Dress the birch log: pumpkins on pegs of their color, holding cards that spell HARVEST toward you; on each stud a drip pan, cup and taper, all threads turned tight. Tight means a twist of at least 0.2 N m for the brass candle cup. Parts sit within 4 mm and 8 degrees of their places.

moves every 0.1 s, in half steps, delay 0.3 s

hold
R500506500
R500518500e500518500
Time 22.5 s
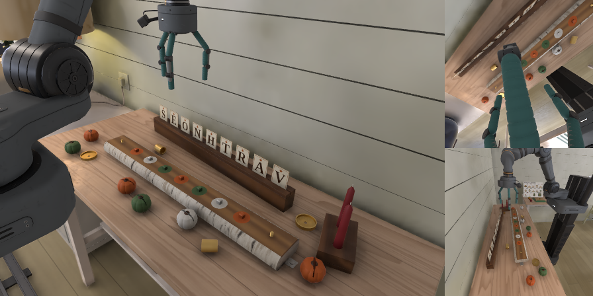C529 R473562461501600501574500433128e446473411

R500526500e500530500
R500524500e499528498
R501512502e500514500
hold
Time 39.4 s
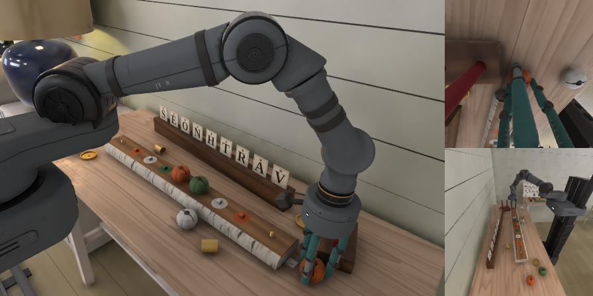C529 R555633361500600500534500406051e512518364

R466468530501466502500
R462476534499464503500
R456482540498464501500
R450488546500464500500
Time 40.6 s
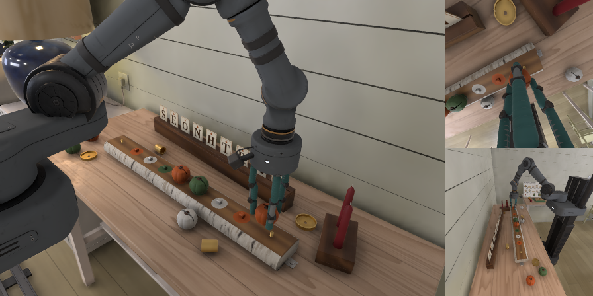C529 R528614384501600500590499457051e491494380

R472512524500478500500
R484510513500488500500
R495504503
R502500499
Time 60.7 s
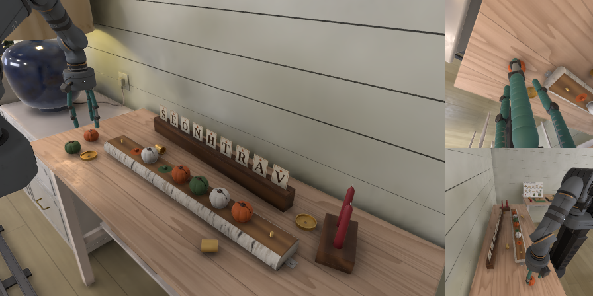C529 R377620513500600500584500555070e373506470

R499550503500500500478
R500538500
R500524500
R500512500
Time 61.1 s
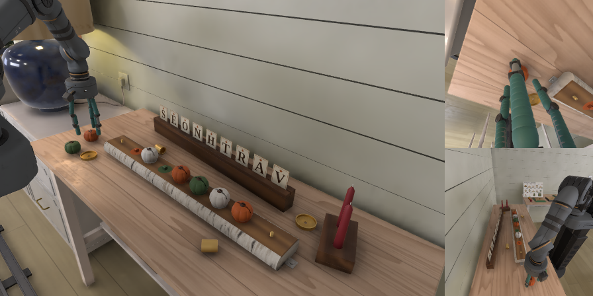C529 R377628514500600499583501555070e373512474

hold
hold
hold
R500500500500500500496
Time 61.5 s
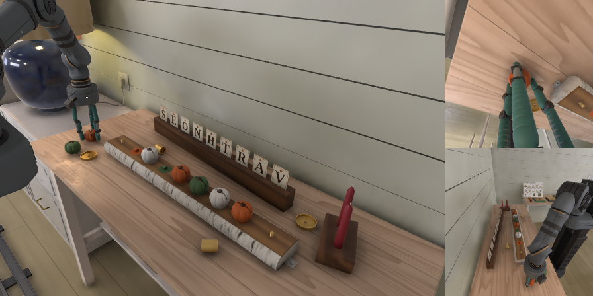C529 R377634514500600499583500555052e373516475

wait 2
R505472497
R515444490500496500500
R543440470500490500500e521446468
R569452451500486500500
R582466442498486501500
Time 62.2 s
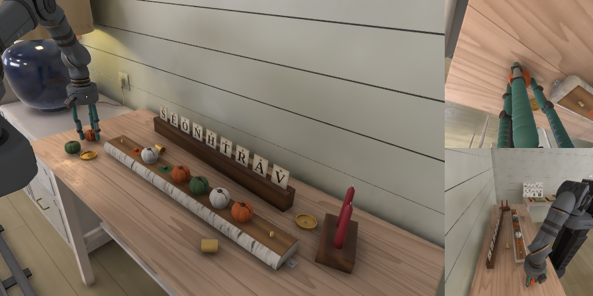C529 R377632514500600500583500555051e373514475

R587476439498488501500
R589482438498488501500
R588482436497488499500
R587482437499488498500
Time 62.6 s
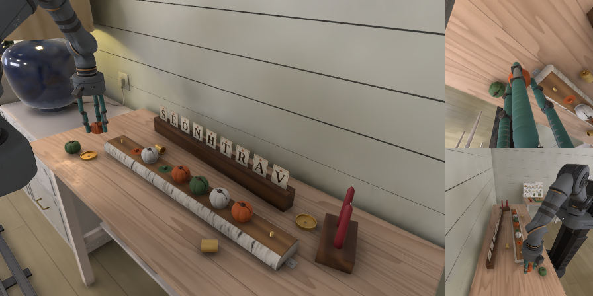C529 R390621504500600501578500563051e381502467

R587482437499488498500
R587484437498488501500
R586486440498488501500
R573498449499488498500
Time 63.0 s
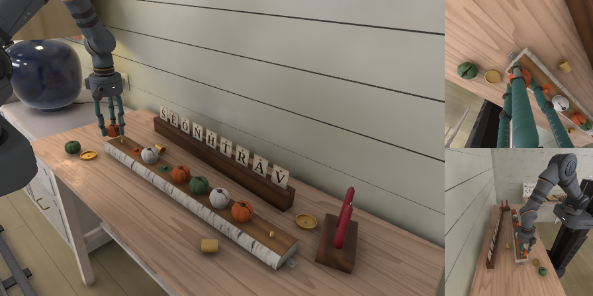C529 R410617490500600501572500570051e395495459

R552508462499490498500
R526508481
hold
R500500500
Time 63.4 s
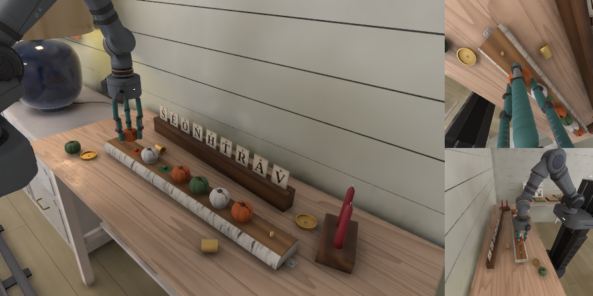C529 R428614477500600500565500576051e409491452

hold
R500502500
R500516500500494500500
R499530498500488500500e506520511
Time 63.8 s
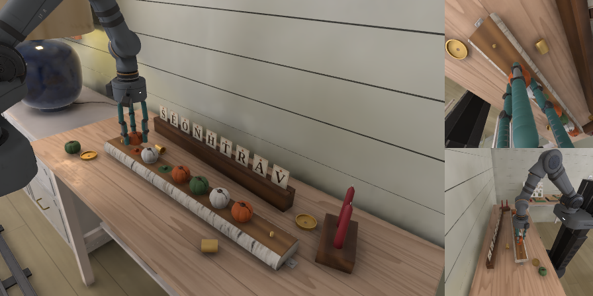C529 R431615475500600500563500578051e412491451

R499534498e507526512
R499532498e509524513
R500518500e504514507
R501506502
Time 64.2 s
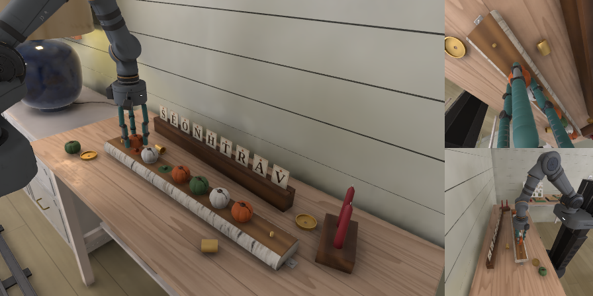C529 R431619475500600500559500580051e413494453

hold
hold
R500502500500500500510
R500502500500500500508
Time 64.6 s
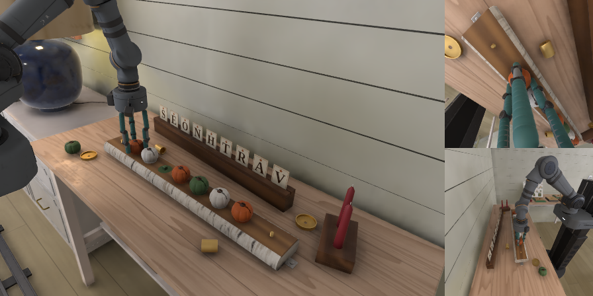C529 R431623474500600500559500581051e414497454

R500500500
hold
hold
hold
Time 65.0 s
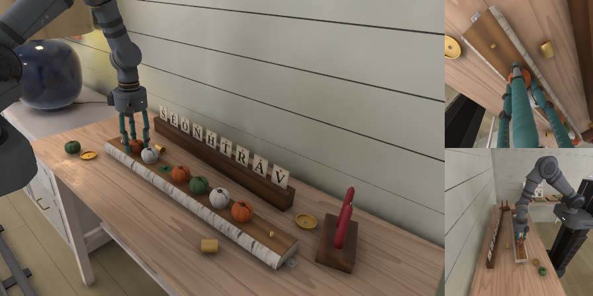C529 R431623474500600500559500581057e414497454

hold
R498470501500498500505
R492440502500496500500
R464432508500490500500
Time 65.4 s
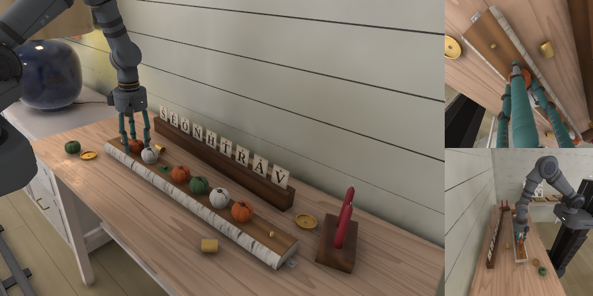C529 R431623474500600500559500581059e414497454

R432444514500482500506
R408472523500482500500
R395498525498484501500
R393512526498484501500
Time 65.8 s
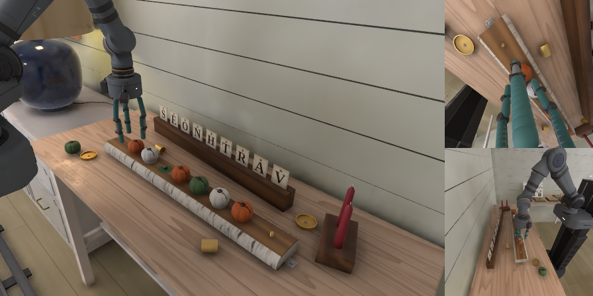C529 R428613475500600500556500583064e408489450

R395518525498486501500
R394518523500488500500
R395518525501486502500
R395518525501486502500
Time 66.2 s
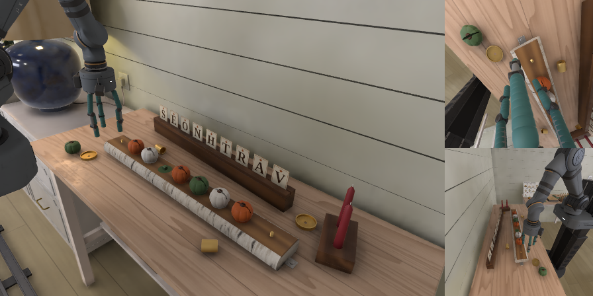C529 R403611481500600500543500590071e392487452

R400520525501486502500
R417526520501486502500
R441528514500490500500
R470518507
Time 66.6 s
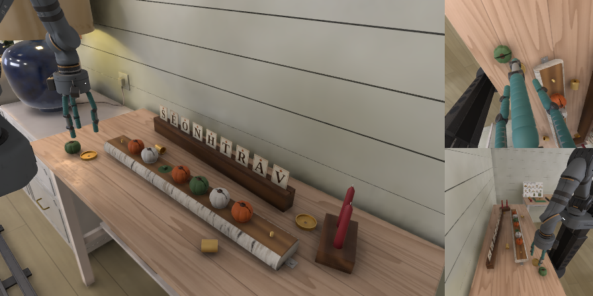C529 R380615487500600499534500594071e376490457

R492506502501498502500
R500500500
hold
R500504500
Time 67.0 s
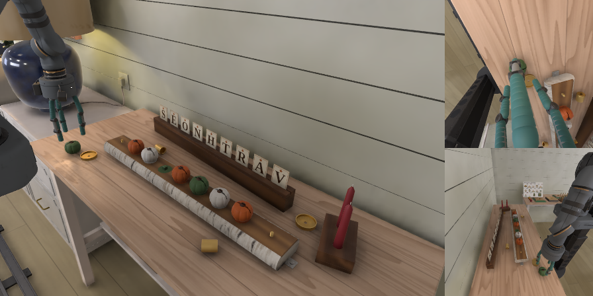C529 R369620490501600499528501596071e367494461

R497524504
R497546506
R497554504
R500550500500500500477e495542516
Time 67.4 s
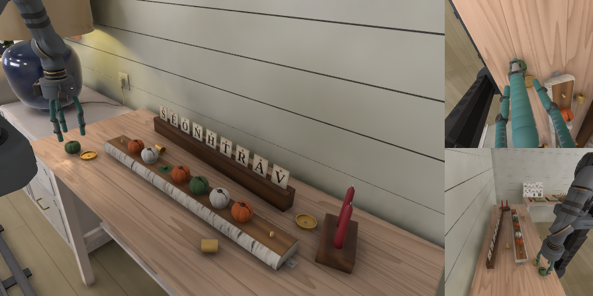C529 R369621490500600500527500596071e367494461

R500538500e497532511
R499524498
R502512499
hold
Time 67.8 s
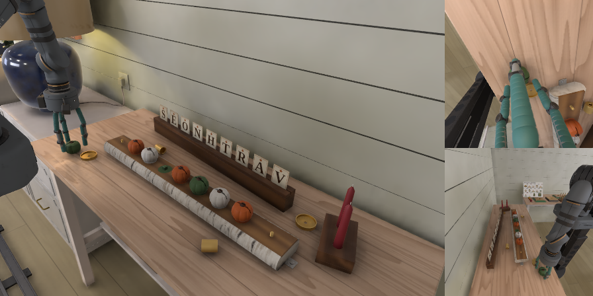C529 R369632490500600499527501596067e366503467

hold
hold
R502474499500506500500
R505446497500514500500
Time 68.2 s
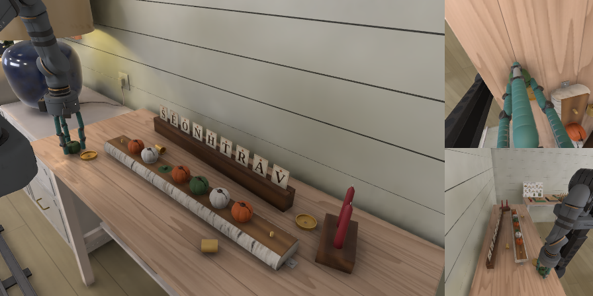C529 R369634490500600499527501596052e366506468

R521434489500522500500
R540436481500530500500
R557450476500536500500
R568466470498536501500
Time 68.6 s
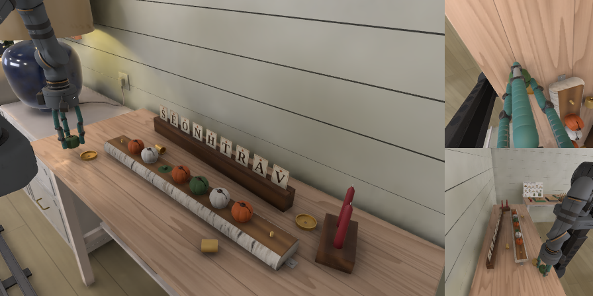C529 R369626490500600500534500594052e367501465

R578476464497536499500
R587482460497536499500
R593484458500536500500
R593484458500536500500
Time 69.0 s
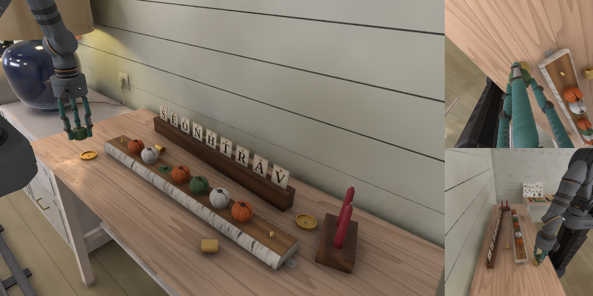C529 R383616484499600500558500582052e375491457

R593484458499536498500
R592484459499534498500
R592484459497534499500
R593484457497536499500e554496469
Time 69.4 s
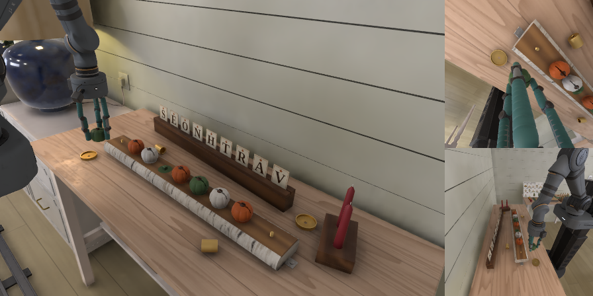C529 R403613474499600501578500562052e389487451

R593484458500536500500e551496463
R592484459499536498500
R593484458499536498500
R593486458499534498500
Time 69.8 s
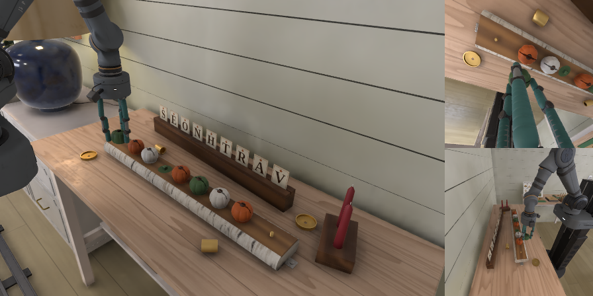C529 R424609465499600500592501539052e402484444

R586492462500534500500
R577498465500536500500
R566514471499536498500
R556530477499534498500
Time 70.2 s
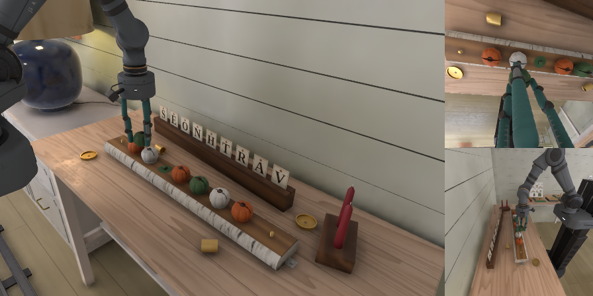C529 R442606456500600500599500516052e415484437

R535544485499528498500
R519546492501522497500
R505528497501512497500
R498508501
